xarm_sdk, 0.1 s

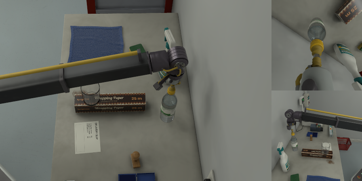R 741 811 217, 0 0 -100, -99 -16 0, 0. Camera 1195 53 1457, -37 43 -82, 74 67 3
arm.set_servo_cartesian([741.4, 811.1, 217.2, 180.0, 0.2, -80.5])
arm.set_gripper_position(0)

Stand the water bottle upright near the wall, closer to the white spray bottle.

arm.set_servo_cartesian([741.2, 811.2, 214.2, 180.0, 0.2, -80.5])
arm.set_gripper_position(850)
